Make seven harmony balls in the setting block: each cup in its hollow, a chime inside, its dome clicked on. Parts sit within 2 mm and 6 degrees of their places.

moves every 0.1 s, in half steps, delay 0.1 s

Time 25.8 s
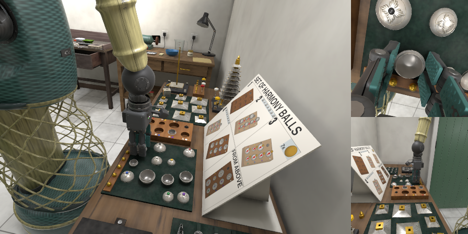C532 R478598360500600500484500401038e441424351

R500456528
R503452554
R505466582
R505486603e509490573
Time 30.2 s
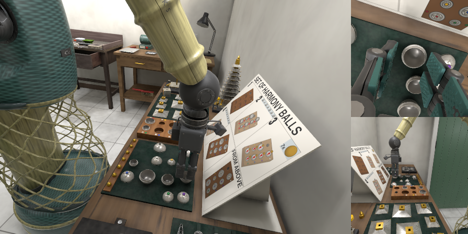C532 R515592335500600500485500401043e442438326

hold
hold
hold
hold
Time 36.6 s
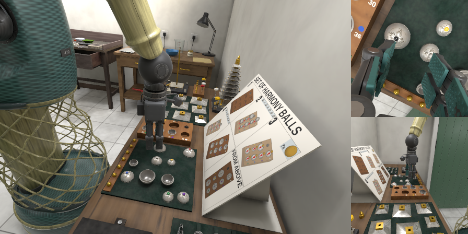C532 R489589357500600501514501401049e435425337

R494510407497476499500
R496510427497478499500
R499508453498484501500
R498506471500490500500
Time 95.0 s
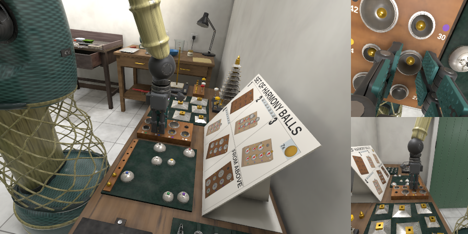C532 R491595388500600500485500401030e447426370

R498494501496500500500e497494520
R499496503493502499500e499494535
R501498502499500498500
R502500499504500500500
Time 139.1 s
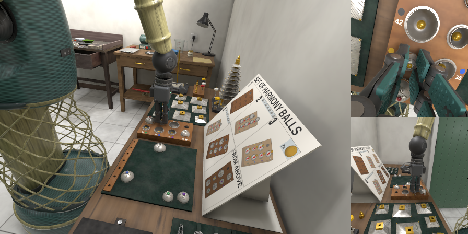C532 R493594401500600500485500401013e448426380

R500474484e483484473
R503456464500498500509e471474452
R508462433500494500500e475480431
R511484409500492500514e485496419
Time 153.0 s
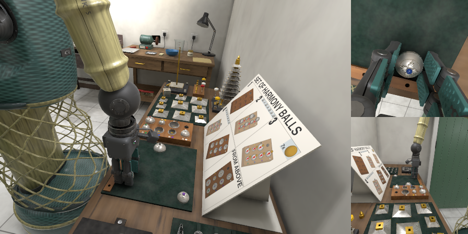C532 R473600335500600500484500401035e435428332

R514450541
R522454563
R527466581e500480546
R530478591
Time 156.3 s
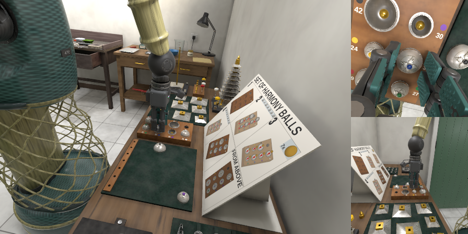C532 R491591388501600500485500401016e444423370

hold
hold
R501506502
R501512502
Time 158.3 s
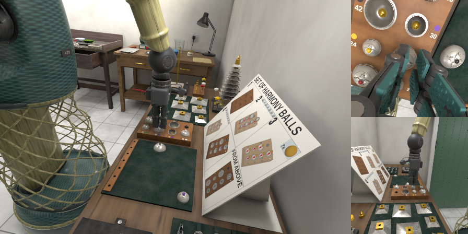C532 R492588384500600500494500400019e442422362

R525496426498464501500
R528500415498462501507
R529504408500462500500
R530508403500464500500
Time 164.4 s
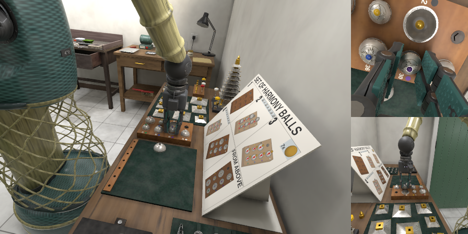C532 R504594386500600500599500484028e450442334

R498504501500498500510
R501502502500498500505
hold
R500498500
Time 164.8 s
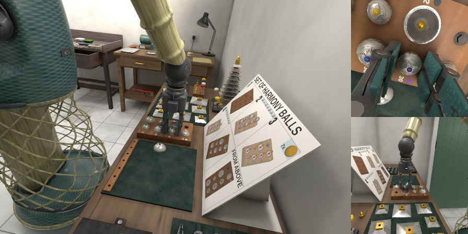C532 R504596386500600500599500485038e451443335

hold
hold
hold
R498484501
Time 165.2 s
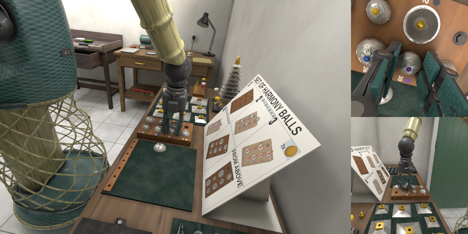C532 R504596386500600500599500485034e450443335

R498470501500500500479
R498476501
hold
hold
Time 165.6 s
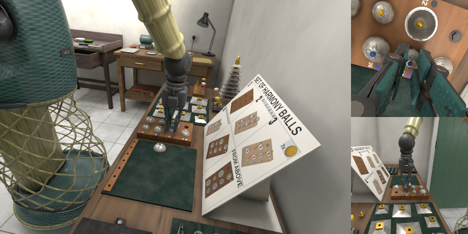C532 R504591386500600500599500485013e448440334

hold
R500506500e503508494
R500512500
R500512500
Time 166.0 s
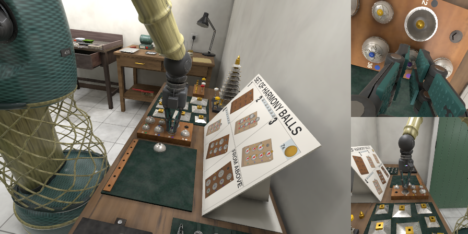C532 R504592386500600500599500485013e448441333

hold
hold
R500510500
R500516500
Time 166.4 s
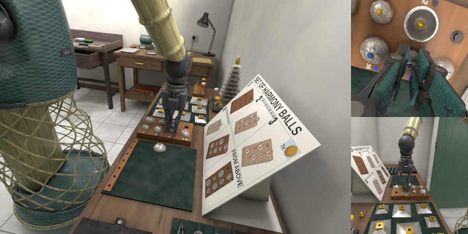C532 R504593386500600500599500485013e449442333

R500522500
R500526500
R499526498
hold
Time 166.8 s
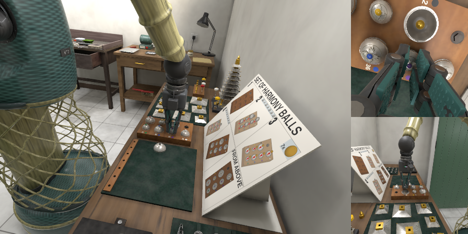C532 R504593386500600500599500485013e450442334

hold
R499514498
R498500497501502502516
R492478486
R482460471500500500535
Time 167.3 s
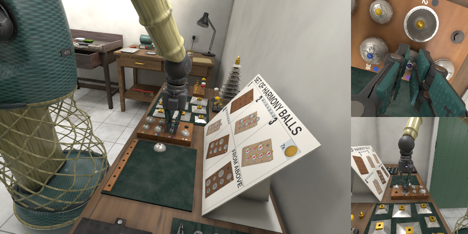C532 R504593386500600500599500485015e449442333

R468466447
R461490430e454488443
R465514435500500500500e468502451
R473526448
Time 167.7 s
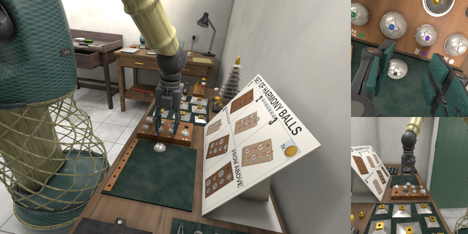C532 R498588375500600500599500485050e440438324

R483524470
R490518487
R497512495
hold
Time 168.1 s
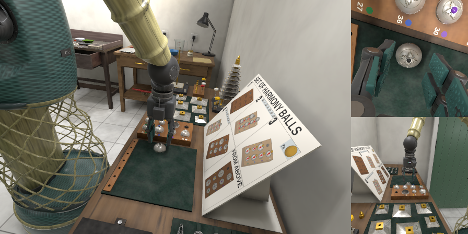C532 R494593367500600500599500485050e438439320

hold
hold
R499512503
R501526502
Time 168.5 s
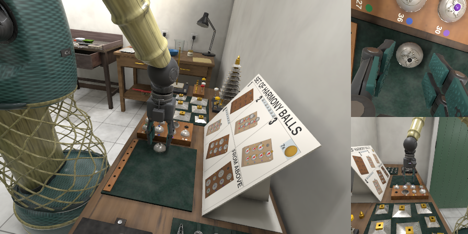C532 R494593367500600500599500485050e438439320

R500532500
R500530500
R500522500
R500514500
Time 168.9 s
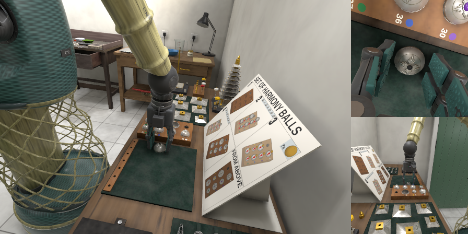C532 R494600367500600500599500485050e443443322

hold
hold
R499500503500500500487
hold
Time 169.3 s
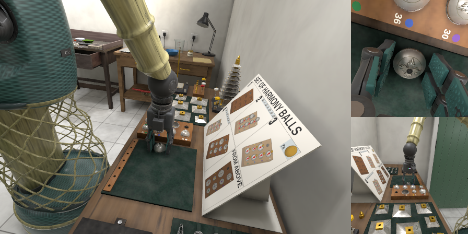C532 R494601367500600500599500485050e444443323

R500500500
hold
hold
R501498502500500500494
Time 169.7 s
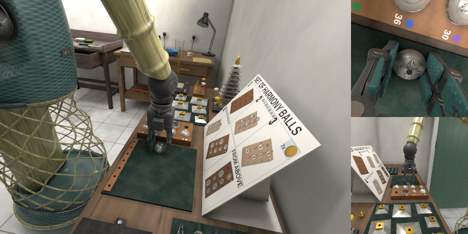C532 R494601367500600500599500485041e444443323

hold
R500500500
hold
hold
hold
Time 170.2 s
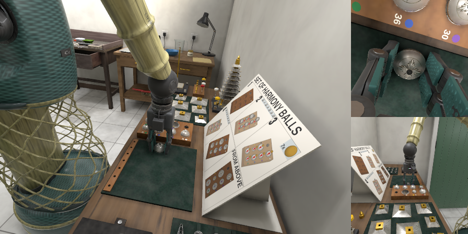C532 R494601367500600500599500485041e444443323

R498486501e491496491
R499470503e481488487
R504450511e474476490
R507436526e474472499
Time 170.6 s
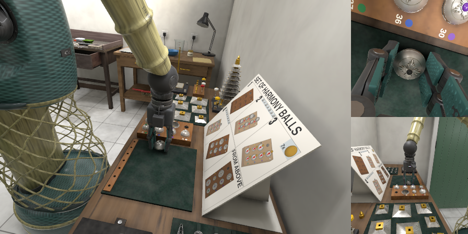C532 R494597368500600500599500485041e442442321

R519444554e494476522
R528464578e521488546
R536486592e539500561
R537500591e545508564
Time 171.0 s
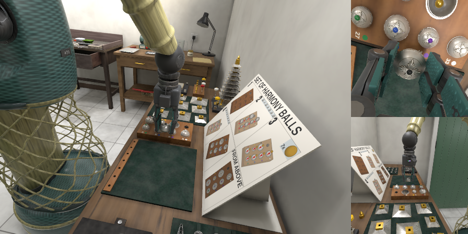C532 R499587381500600500599500485041e441437326

R531508579e541514557
R523512565e535514547
R516514544
R510510526
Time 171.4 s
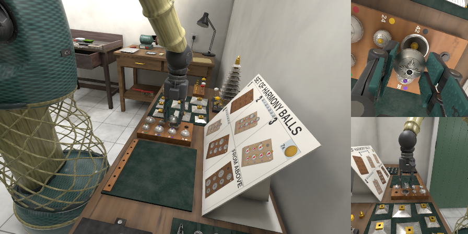C532 R505589397499600500599501485041e450439339

R504504511
hold
R500500500
hold
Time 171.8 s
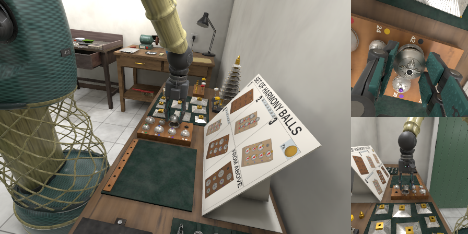C532 R506590399500600500599500485041e452440342

R500504500
R500516500
R502528499
R502526499
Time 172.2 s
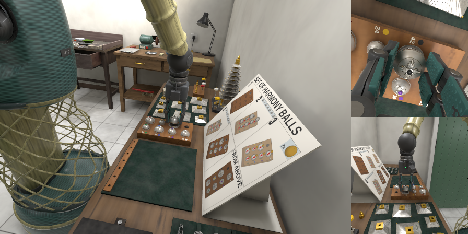C532 R506592399500600500599500485041e453441343

R500514500
R498506501
R498504501500500500510
R500504500500500500505
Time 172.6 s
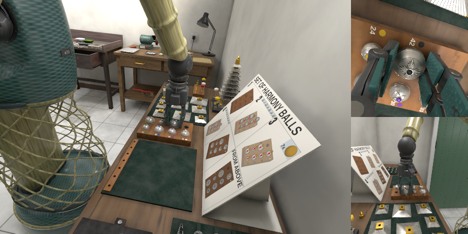C532 R506595399500600500599500485041e455443344

hold
hold
R499498503
hold
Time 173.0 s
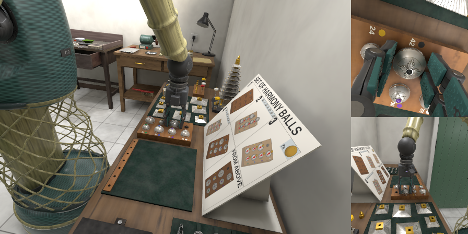C532 R506596399500600500599500485046e455444344

hold
hold
R499476498
R499458498500500500467
R498468501e482486485
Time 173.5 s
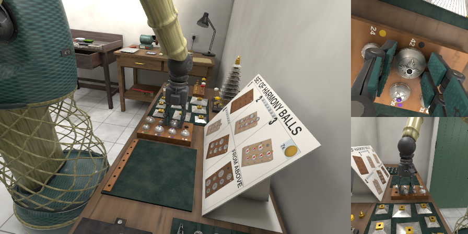C532 R506592399500600500599500485046e453441343

R498490501
hold
hold
R500506500
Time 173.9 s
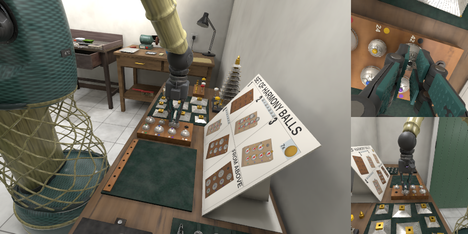C532 R506590399500600500599500485013e452441342

R500514500
hold
hold
hold
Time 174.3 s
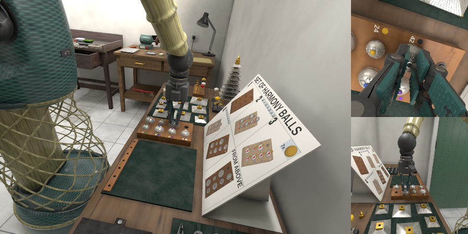C532 R506591399500600500599500485013e453441342

R500510500
R500518500
R500524500
R500530500
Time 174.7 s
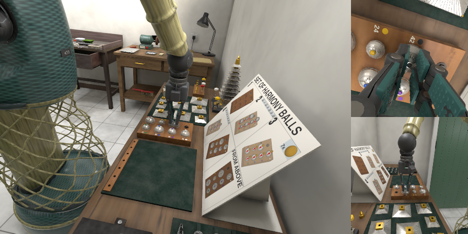C532 R506592399500600500599500485013e453442343

hold
hold
R499516498
R499500498500500500514
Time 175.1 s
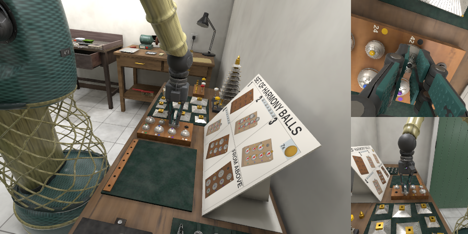C532 R506592399500600500599500485013e453442343

R495468496500506500500
R491434491500512500540e461460476
R480412481500522500540e444446470
R472412470500532500540e432438474
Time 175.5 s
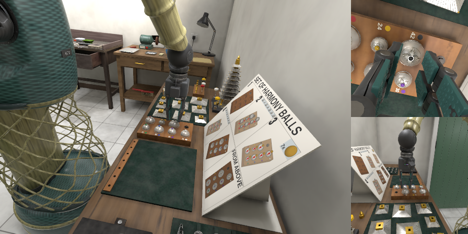C532 R505585398500600500598500480039e449437341

R463422459500534500540e426442470
R455434452500534500532
R454452450501530502500
R458470455499524503500
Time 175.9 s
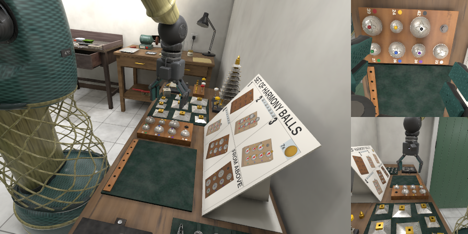C532 R496566388501600500589499454112e429422332

R471484464499516503500
R481492479498510501500
R490498490
hold
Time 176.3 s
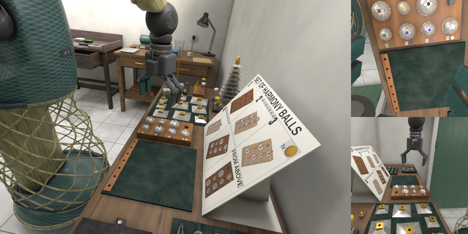C532 R491563381500600500583500445112e423419330

hold
hold
hold
hold
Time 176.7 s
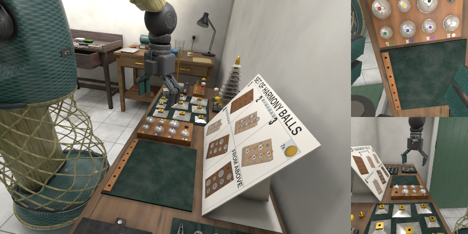C532 R490563381500600500583500445112e423419331

hold
hold
hold
hold
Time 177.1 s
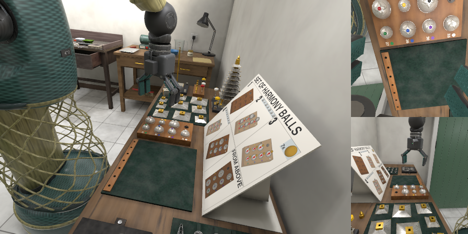C532 R490563381500600500583500445112e423419331

hold
hold
hold
hold
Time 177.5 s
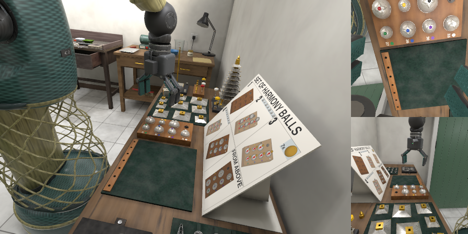C532 R490563381500600500583500445112e423419331

done
